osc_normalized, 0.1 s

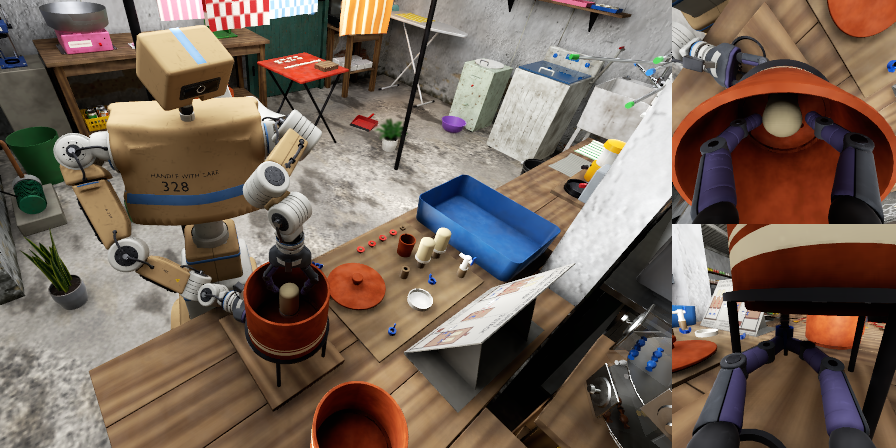R 486 159 86, 68 71 17, 73 -69 -2, 0, tips 0 -6 145, 0 7 146. L 500 174 224, 0 0 -100, 34 94 0, 50, tips 0 33 146, 0 -34 147. Base. Camera 1032 44 907, -70 30 -65, 33 94 9

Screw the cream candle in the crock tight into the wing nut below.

[0.003, -0.001, 0.002, 0.000, 0.000, 0.000, 1.00, 0.000, 0.000, 0.000, 0.000, 0.000, 0.000, 0.000, -0.001, -0.009, 0.000, 0.000, 0.000, 0.54, 0.000, 0.000, 0.000, 0.000, 0.000, 0.000, 0.000, 0.000, 0.000]
